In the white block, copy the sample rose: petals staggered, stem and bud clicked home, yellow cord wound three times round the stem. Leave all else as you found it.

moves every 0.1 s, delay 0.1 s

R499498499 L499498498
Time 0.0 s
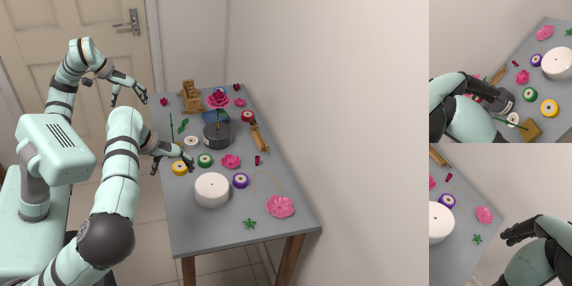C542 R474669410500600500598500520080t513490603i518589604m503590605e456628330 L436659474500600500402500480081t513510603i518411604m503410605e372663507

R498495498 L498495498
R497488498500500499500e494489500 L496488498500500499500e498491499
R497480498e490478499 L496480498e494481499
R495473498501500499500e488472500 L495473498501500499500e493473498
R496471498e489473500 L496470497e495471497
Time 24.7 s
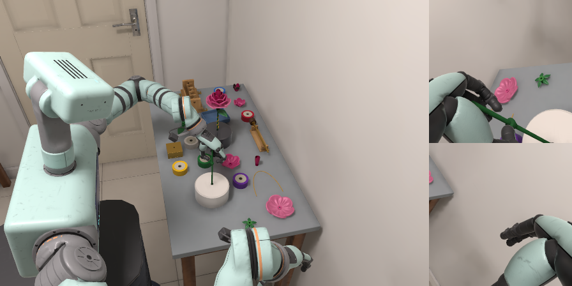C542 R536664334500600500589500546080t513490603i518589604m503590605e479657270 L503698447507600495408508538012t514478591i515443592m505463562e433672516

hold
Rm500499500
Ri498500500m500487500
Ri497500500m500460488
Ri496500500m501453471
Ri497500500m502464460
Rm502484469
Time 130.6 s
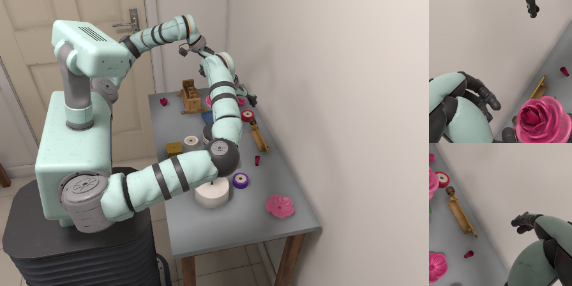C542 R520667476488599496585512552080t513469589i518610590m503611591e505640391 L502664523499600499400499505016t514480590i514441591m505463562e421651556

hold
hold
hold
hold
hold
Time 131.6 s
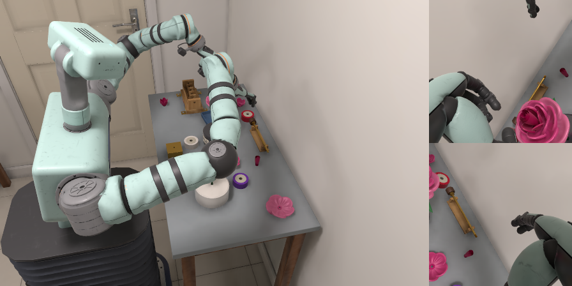C542 R519667475488599496585512552080t513469589i518610590m503611591e504640392 L501663522500600500400500505016t514480590i514441591m505463562e421652556

hold
hold
hold
hold
hold
R499498498
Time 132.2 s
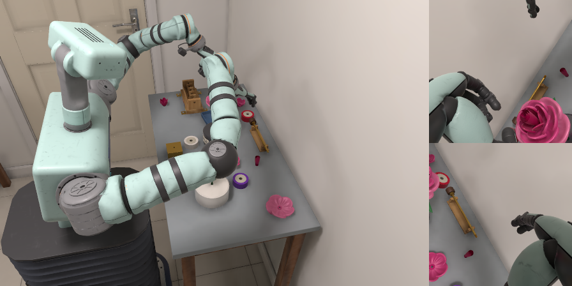C542 R519667475488599496585512552080t513469589i518610590m503611591e504640392 L501663522499600500400499505016t514480590i514441591m505463562e421652556

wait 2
R505508492500497499500t500502502i500495503m500497502
R513518484501493499500t500508507i500493506m500491507
R519526478502490499500t500510508m500490508
R522532474502488499500i500494504m500495504
R524534473501487498500t500500499i500494504m500496503
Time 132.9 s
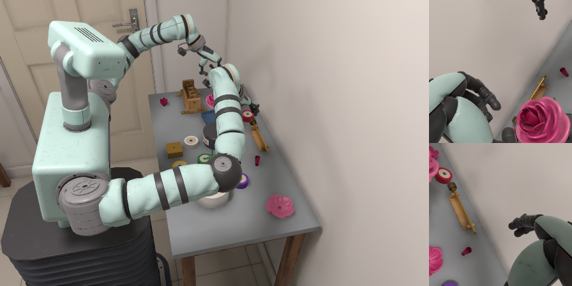C542 R526676468491599496578510562080t513476596i518604595m503602598e508653381 L501663522499600500400500505016t514480590i514441591m505463562e421652556

R524534473501487498500t500498498m500498501
R523534473501487499500t500498499
R523534473501487498500t500500501i500499500
R523534473502487498500t500502501
R524534472502487498500t500503502
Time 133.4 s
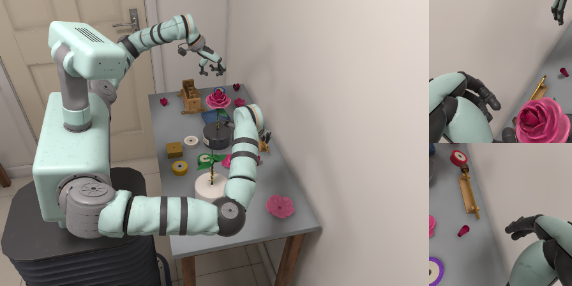C542 R539696454495600497560506580080t513476596i518599598m503600599e508671366 L501663522500600500400500505016t514480590i514441591m505463562e421652556

R524534472501487498500t500501501i500498501m500498501
R524534473501487498500i500501500m501500500
R524534473502487498500t500501501i500501500m501500500
R523533474502488498500m500501500
R519527478501490498500
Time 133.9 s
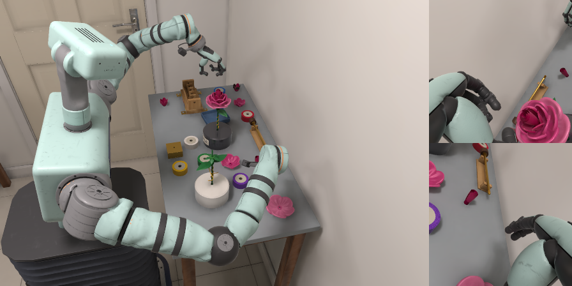C542 R553716439498600499539502592080t513479598i518600598m504599599e504683358 L501663522500600500400500505016t514480590i514441591m505463562e421652556

R514520483501492498500
R508513489500494499500
R505506493500497499500
R502502496500499499500
hold
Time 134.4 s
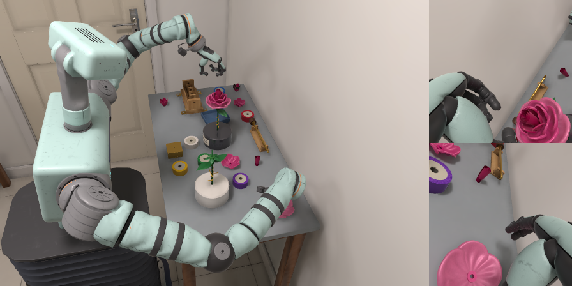C542 R559725432500600500528500596080t513479598i518600598m503600600e503686358 L501663522499600500400499505016t514480590i514441591m505463562e421652556

hold
hold
hold
R499514500
R500529500
R500528499
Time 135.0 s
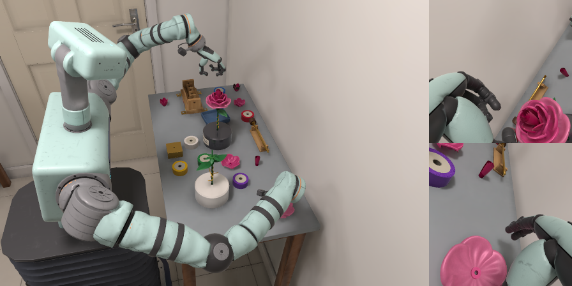C542 R560732433500600500528500596080t513479598i518600598m503600600e502689360 L501663522499600500400499505016t514480590i514441591m505463562e421652556

R499519499
R499509499
R499502499
hold
Rt500503501i500496503m500496502
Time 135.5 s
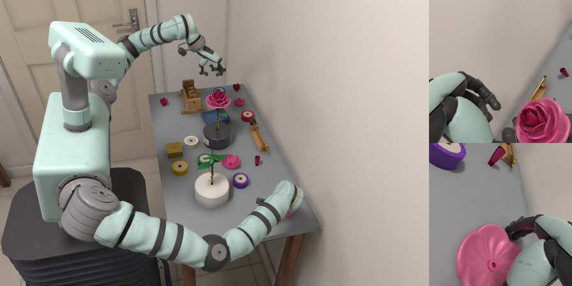C542 R560737432500600500528500596080t513479598i518600598m503600600e501691361 L501663522499600500400500505016t514480590i514441591m505463562e421652556

Rt500508504i500490506m500491505
Rt500511505i500486506m500487505
Ri500490504m500488503
Rt500500501i500498501m500501500
Rt500499499i500498501m500502500
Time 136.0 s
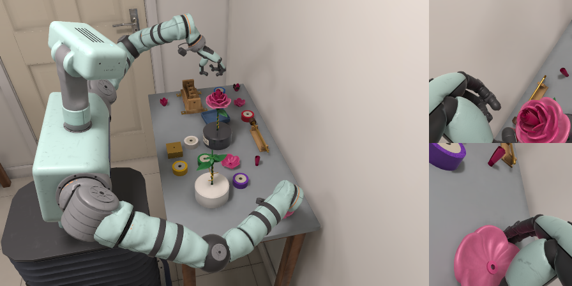C542 R560737433500600500528500596080t513485601i518591603m503590604e501691361 L501663522499600500400499505016t514480590i514441591m505463562e421652556

hold
Rt500506501i500493502m500494501
Rt501508503
Rm500495501
Rt500505501
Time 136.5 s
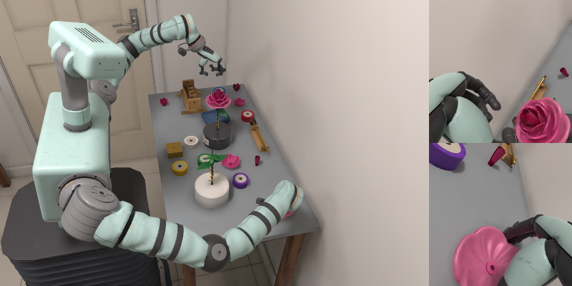C542 R560737433500600500528500596080t513485601i518588604m503589605e501691361 L501663522499600500400499505016t514480590i514441591m505463562e421652556

R499496499
R499485499500499500500
R498471499500498500500
R497459499500498500500
R495451501500498500500
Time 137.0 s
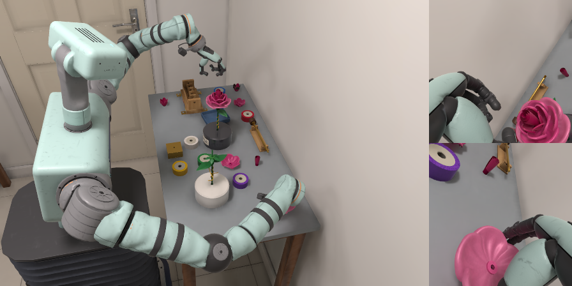C542 R559726432500600500526500597080t513487602i518588604m504588605e503687359 L501663522499600500400499505016t514480590i514441591m505463562e421652556

R488450504500497500500
R480452507500496500500
R472456510500496501500
R466461512500496501500
R463464513500495501500
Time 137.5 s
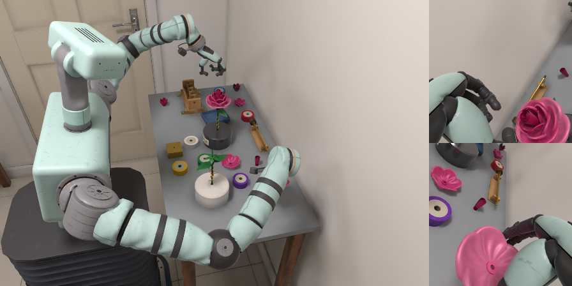C542 R548702437501600500520500598080t513488602i518587605m504587605e506676355 L501663522499600500400499505016t514480590i514441591m505463562e421652556

R462466514500495501500
R461467515500495501500t499502501
R460467515500495501500
R461467515501495501500t499503501i500497501m500498500
R461467515501495501500t500504501i500496501
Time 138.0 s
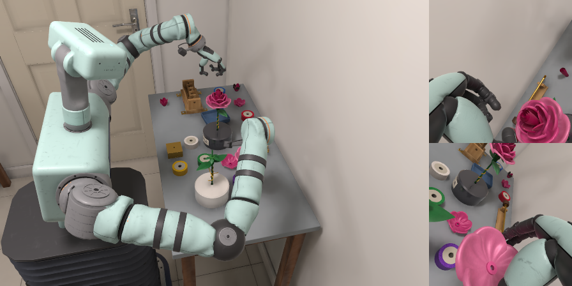C542 R527684446501600500511500599080t512488602i518587605m504587605e508666357 L501663522499600500400499505016t514480590i514441591m505463562e421652556

R460467515500495501500
R462468514500495501500
R468474512500496501500
R476480508500497500500
R484486505
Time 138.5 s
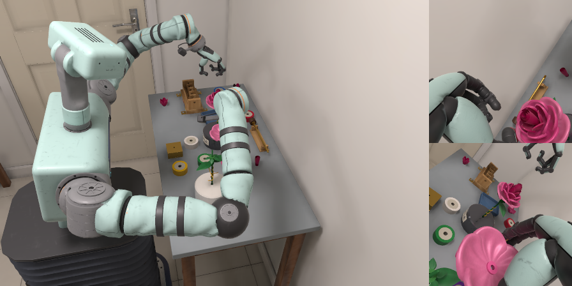C542 R509670454501600499503501600080t512489602i518586605m504586605e510655363 L501663522499600500400499505016t514480590i514441591m505463562e421652556

R490491502501499501500
R495494500
R498497499
hold
hold
hold
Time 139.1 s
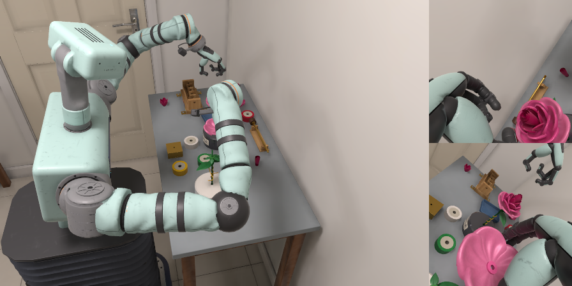C542 R506667455500600500502500600080t512490602i518585605m504586605e510653364 L501663522499600500400499505016t514480590i514441591m505463562e421652556

R490516485504500499500t501501501m500498501e499524484
R482533474507500498500
R486532478505500499500
R493522489502500500500
R497512497501503500500
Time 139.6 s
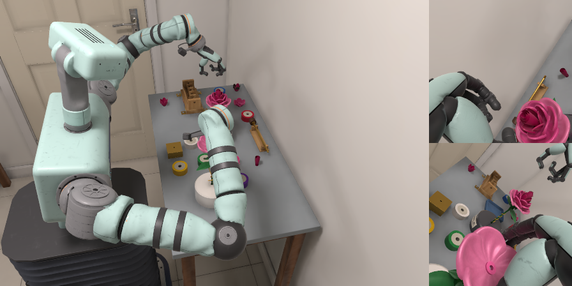C542 R501680447502600507502493600080t513488603i518585605m504585606e508667354 L501663522500600500400500505016t514480590i514441591m505463562e421652556

R499505500500506500500t500506502i499494500m500496499
R499501500500511501500t499505501
R499500499500516500500i500495500
R499500498500518500500t499504501m500498500
R499499499500518500500
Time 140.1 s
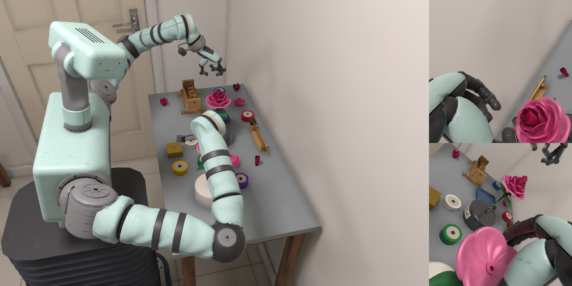C542 R501682447503600507526492596080t513489603i518582605m504583605e508664353 L501663522499600500400499505016t514480590i514441591m505463562e421652556

R499499499500518500500t500503501
R499500499500518500500e501492506
R499501499500515500500i500498500
R499502499500511499500
R499502499500506499500
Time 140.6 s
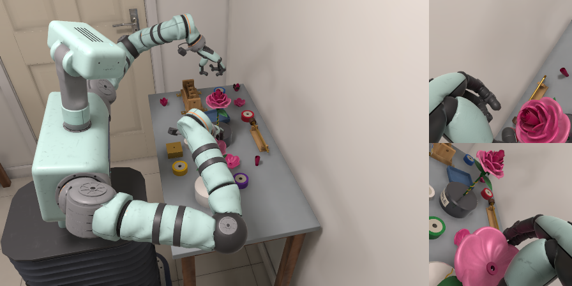C542 R501683447505600506553492585079t512489603i518581605m504582605e509659356 L501663522499600500400499505016t514480590i514441591m505463562e421652556

R500499499500502500500
Ri499498501
Rt501502501
R498497499t500501501i500498501
R498487499500499500500t500501500i500499500
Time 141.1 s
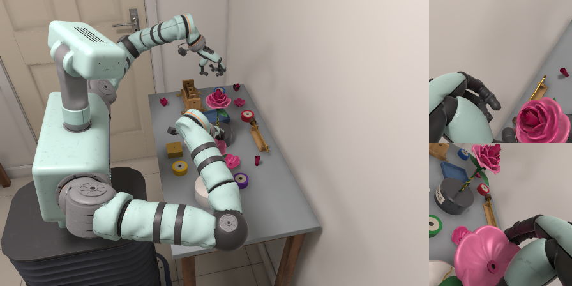C542 R501683447505600505554493584080t513489603i518582605m504581605e509659356 L501663522499600500400499505016t514480590i514441591m505463562e421652556

R500477500500497500500i500498500
R502477503499491500500t500504501i500496501m500498500
R504483505499486501500
R505486506499483501500t501506502i500494501m500496500
R505488506498482501500
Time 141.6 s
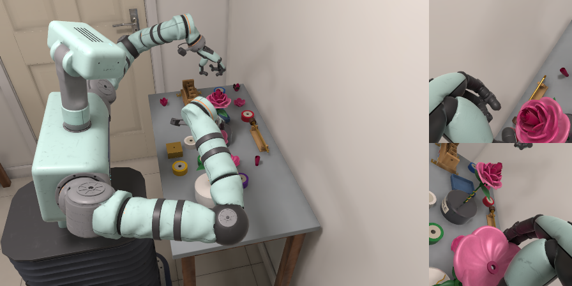C542 R503674450503600504537495593078t513490603i518581605m504579605e509655358 L501663522499600500400499505016t514480590i514441591m505463562e421652556

R505488506498482501500t501505502
R505488506498483501500e501505513
R504488506498483501500t500504501i500496500
R504489506498484500500t500507502m500499500
R503493503499490500500i499495500
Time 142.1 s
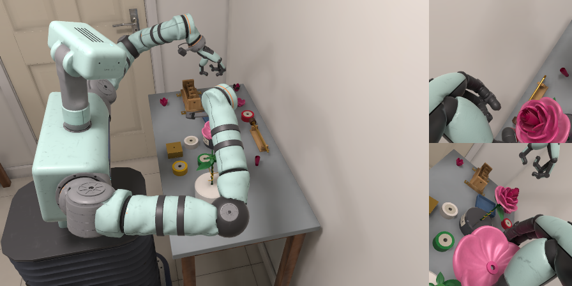C542 R506668454501600500505500600076t513490603i518579605m504577605e510655364 L501663522499600500400499505016t514480590i514441591m505463562e421652556

Rt500507502m500499500
R499498498
Ri500495501
R498501497
R494512492496500501500
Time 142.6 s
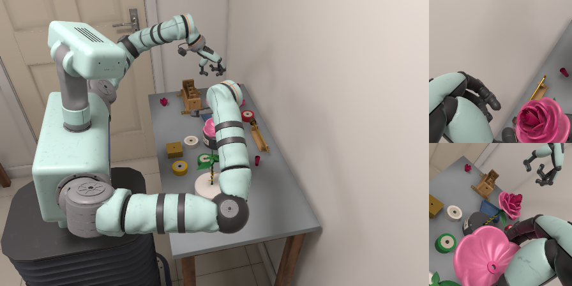C542 R506668454500600500502500600074t513491604i518579605m504577605e510656365 L501663522499600500400499505016t514480590i514441591m505463562e421652556

R490524487491500503500
R489527486491500503500
R491524488493500502500
R494518492496500502500
R497512497498500501500
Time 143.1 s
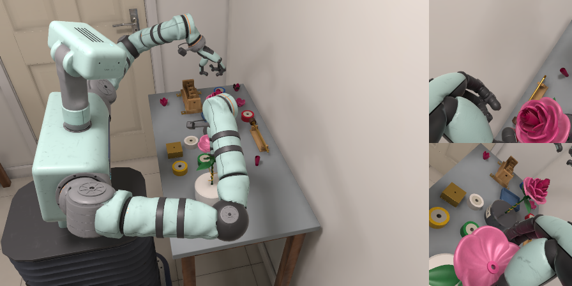C542 R502681448496599487502513599073t513492604i518579605m504577605e509659362 L501663522499600500400499505016t514480590i514441591m505463562e421652556

R499506499499503500500t500503501i500496500
R500503499500507500500i500497500
R500501498500512500500t500502501
R500500498500516500500e500498498
R500499499501518500500m500501500
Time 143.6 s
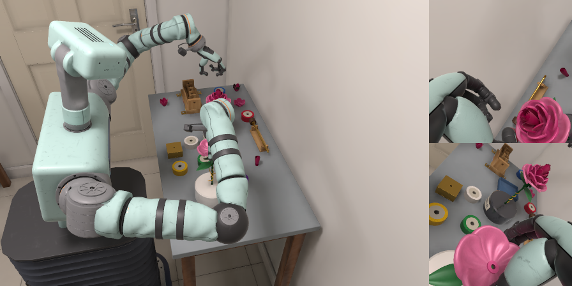C542 R502684448493599487519514597073t513491604i518578605m504577605e509659361 L501663522499600500400499505016t514480590i514441591m505463562e421652556

R500499499501518500500
R500500498500518499500
R500500498500517499500t500505501m500499500
R499501499500514500500i500496501
R499502499500511500500m500498500
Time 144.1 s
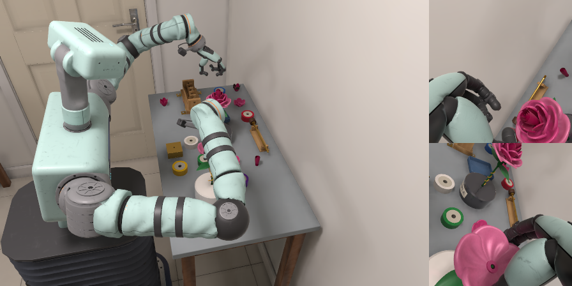C542 R502684448490599490549513586072t513492604i518578605m504577605e509654360 L501663522499600500400500505016t514480590i514441591m505463562e421652556

R500500499500507500500
R500500498t501503501
hold
hold
Rt500503501i499498500m500501500
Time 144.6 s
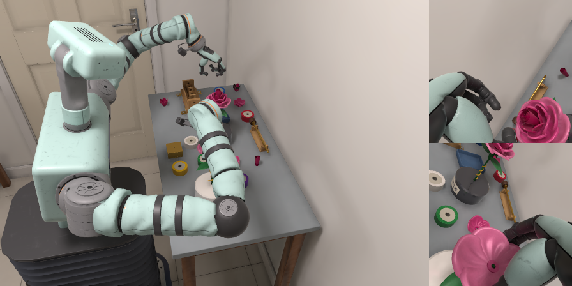C542 R502685448489599491554513583072t513492604i518577605m504576605e509652360 L501663522499600500400499505016t514480590i514441591m505463562e421652556

hold
Rt500502501
R499503499i500498500
R499513499
R499518499t500502501i500499500
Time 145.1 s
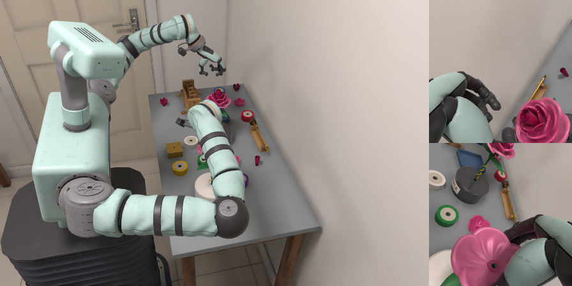C542 R502688448489599491554514583073t513491604i517577605m504576605e509654360 L501663522500600500400500505016t514480590i514441591m505463562e421652556

R499510499t500501500i500500501
Rt500499500i500501500m500501500
Ri500502500m500502500
Rt500498500i500502500m500503500
Rt500498499i500503500m500503500
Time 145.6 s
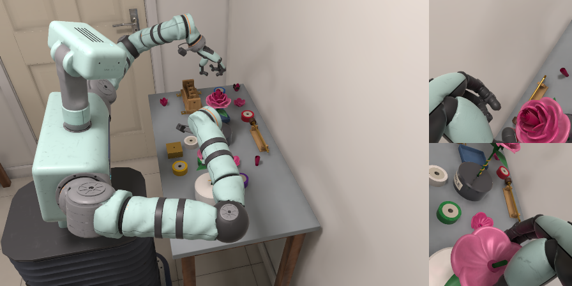C542 R502691448489599491554514583077t513489603i518580605m504578605e509656360 L501663522499600500400500505016t514480590i514441591m505463562e421652556

Rt500493496i500508499m500511500
Rt500489494i500516495m500518496
Rt501489493i500516494m500517495
Rt498494496
Rt500499499
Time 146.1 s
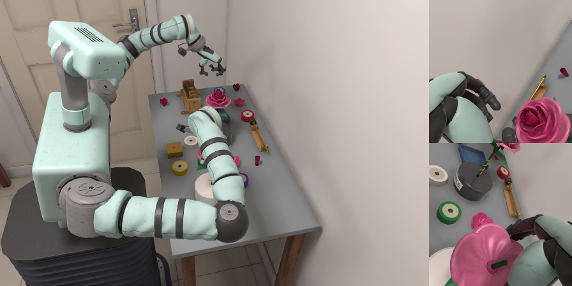C542 R502691448489599491554514583080t513477596i518597600m503597601e509656360 L501663522499600500400499505016t514480590i514441591m505463562e421652556

Rt500503502i500501499
Rt502503502
hold
Rt500501501
Rt499500500
hold
Lt500501501i500499501
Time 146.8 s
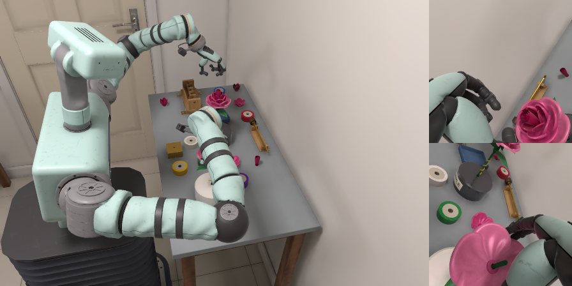C542 R502691448489599491554514583080t513480598i518598599m503598600e509656360 L501663522499600500400499505016t514480590i514441591m505463562e421652556

Lt500507507i499490505m499498508
Lt500522512i500471506m498483527
Lt500538507i502458500m498451534
Lt498541494i504461493m499431520
Lt498531487m500445503
hold
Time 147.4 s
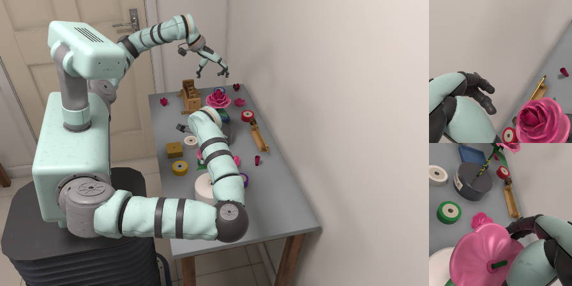C542 R502691448489599491554514583080t513480598i518598599m503598600e509656360 L501663522499600500400499505081t513521598i516396593m503409598e421652556

Lt500506494i501497498m500488494
hold
R499494499 L501502495t500496504i501504504m500503504
R499481499 L505511487t500490508i500510508m500511509
R500467496 L509521479t500489508i500512509m500512509
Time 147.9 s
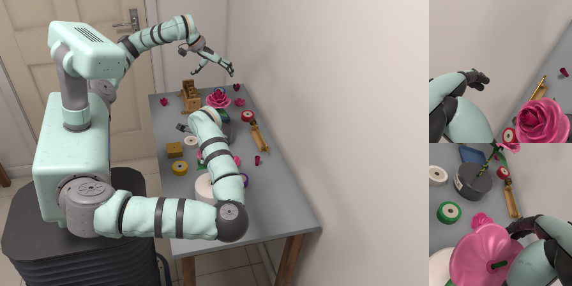C542 R502689448489599491554514583080t513480598i518598599m503598600e509654360 L502664521500600500400500505081t513529592i518392592m503392593e423653556

R503456490500501500500e498474495 L512530471t500491506i500513509m500512508
R508456480501504499500 L515534466500501500500i500511507m500508505
R514471465501507498500 L516535464t500496502i500507504
R518484453501509498500 L516536464500501499500t500496502i500505502m500504502e530531486
R520491449501509498500 L516537464t500494503e528533484
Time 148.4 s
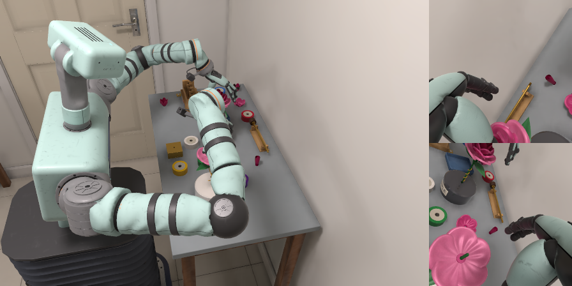C542 R507671437491599493560511579080t513480598i518598599m503598600e506643346 L510683505499600500400499505081t513517600i518409603m503407604e437666551

R521493448501509498500 L515538466t500499500i500502501m500502501e525532482
R521493449500509498500 L513539469t500505497i500498499e521533480
R520494449500510497500 L511542473t500498501
R520494449500510497500 L508546481500501499500t500497501i500499499m500501500
R520493449500510498500 L505546488t500494502i500499500
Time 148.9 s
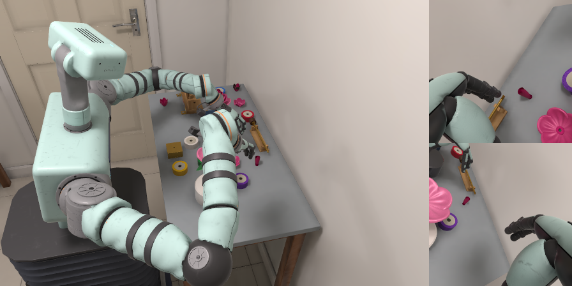C542 R519667408494600497574506567080t513480598i518598599m503598600e493643321 L518706488499600500400499506081t513516601i517413605m503409605e446684541

R520493449500510498500 L502538495t500500501i500496498m500500501
R521493450501509497500 L499528499t500498501m500499500
R521493450501509497500 L499518501i500497499
R519494454500509498500 L499510501t500499501
R515495462500508498500 L499504501
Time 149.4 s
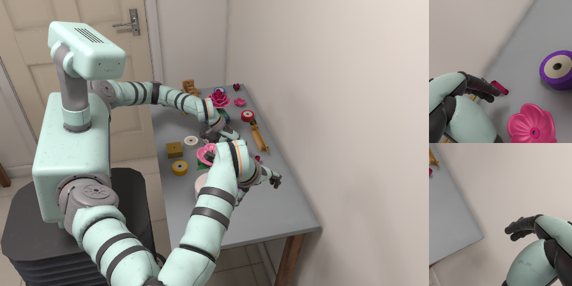C542 R530664381498600500585502553080t513480598i518598599m503598600e475640305 L519723485500600500400500507081t513511603i517410604m503409605e443693538

R510496473500506498500
R506497483
R503497491499502499500
R501498496
hold
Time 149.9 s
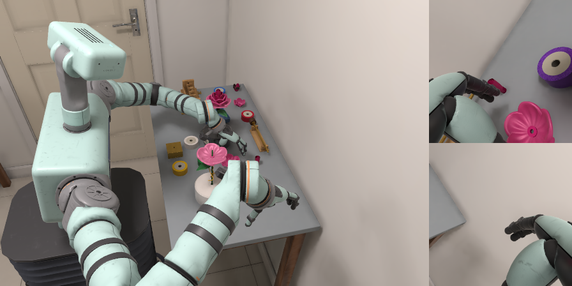C542 R535663369500600500589500546080t513480598i518598599m503598600e469638302 L519723486500600500400500507081t513512603i517410604m503409605e443693538

R498498500500500500500
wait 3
R499499501
R499499502 L499499501
R499499502 L499499502
hold
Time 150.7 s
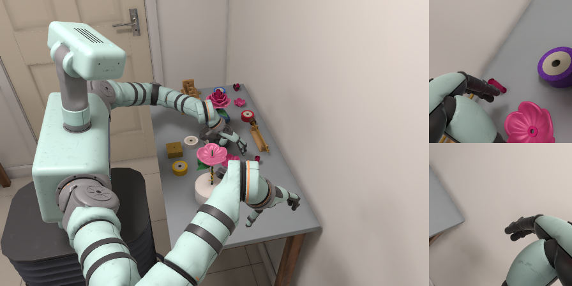C542 R535663369500600500589500546080t513480598i518598599m503598600e470638303 L519723486500600500400500507081t513512603i517410604m503409605e443693539

R499498501
hold
hold
L499510499501501500500
L500525499
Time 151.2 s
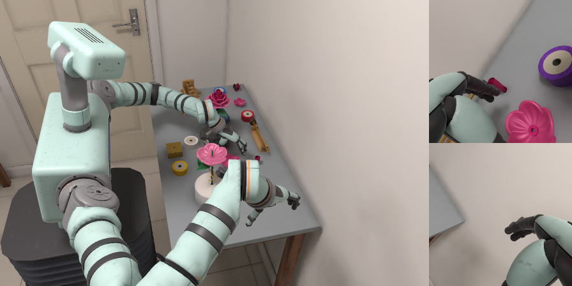C542 R535663370500600500589500546080t513480598i518598599m503598600e470638303 L519724486500600500400500507081t513512603i517410604m503409605e442694538

L500528500
L499522500
L499513500
L499504500
hold
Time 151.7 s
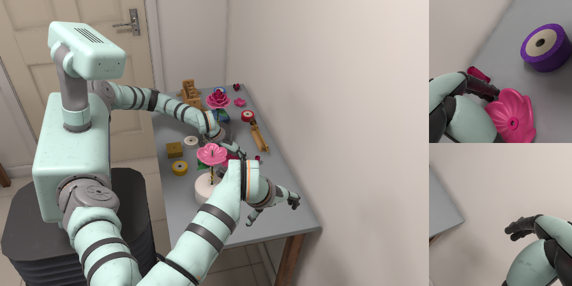C542 R535663370500600500589500546080t513480598i518598599m503598600e470638303 L520736486500600501400500508081t513512603i517410604m503409605e440699536

Lt500499501i500502501m500502501
Lt500494502i500507502m500507501
Lt500488501i500512501m500512500
Lt500488501i500506501m500512500
Lt500495500i500503500m500505500
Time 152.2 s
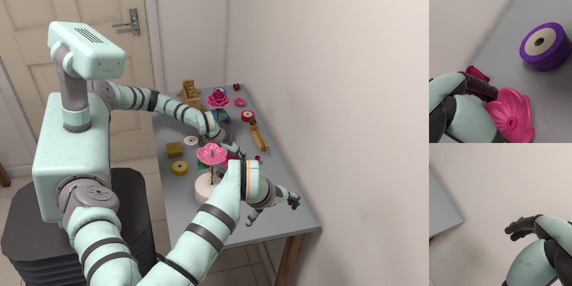C542 R535663370500600500589500546080t513480598i518598599m503598600e470638303 L520736486500600501400500508073t513504605i517419606m503418605e440699536

Lt500501500m500499500
Lt500499501i500504501m500499500
hold
Lt500495501i500504500m500502500
hold
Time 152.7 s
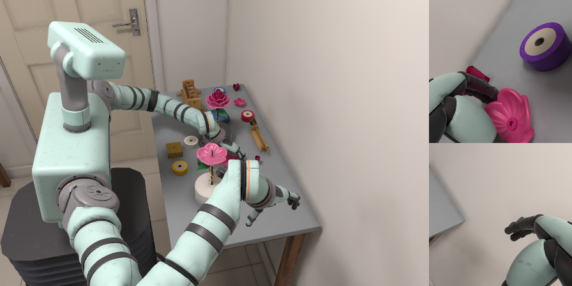C542 R535663370500600500589500546080t513480598i518598599m503598600e470638303 L520736486500600501400500508070t513502605i517420606m503420605e440699536

hold
L499485500
L499470500500501500500
L499459500
L499451500
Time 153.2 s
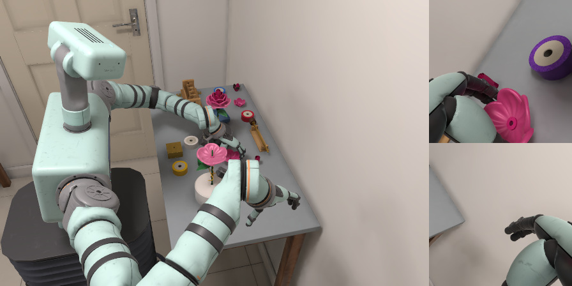C542 R535663370500600500589500546080t513480598i518598599m503598600e470638303 L520725486500600501400500508068t513501605i517420605m504422605e443694538

L499447498500501500500
L498447495500502500500
L496448490500502500500
L495450483500503501500
L493454476499504501500
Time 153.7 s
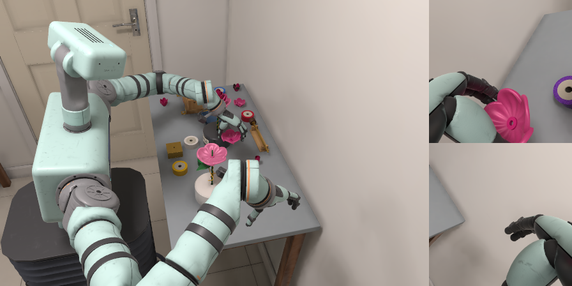C542 R535663370500600500589500546080t513480598i518598599m503598600e470638303 L518697481500600501401500512067t513501605i517421605m504422605e452677540

L491457470499504500500
L490461466500504500500
L490464463500504500500e526474480
L489466461500505500500
L489468462500505500500
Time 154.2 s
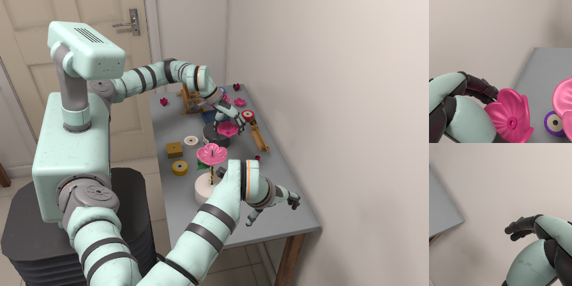C542 R535663370500600500589500546080t513480598i518598599m503598600e470638303 L513677462500600501402500520066t513500605i517421605m504422605e465660531

L491473468499504500500
L493479476499503500500
R498498501 L494486485500502500500
L496491492
L497495497499501500500
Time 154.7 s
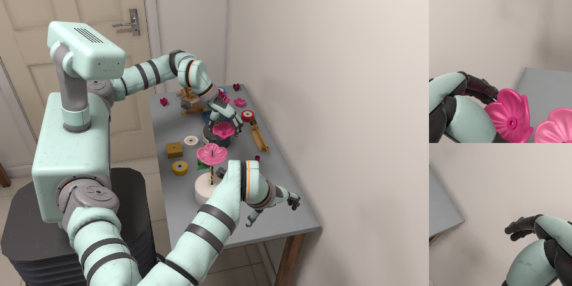C542 R535663370500600500589500546080t513480598i518598599m503598600e470638303 L510667450500600501403500525066t513500605i517421605m504422605e471650523

hold
hold
hold
L484516495505500498500
L471532491510500496500e505503493
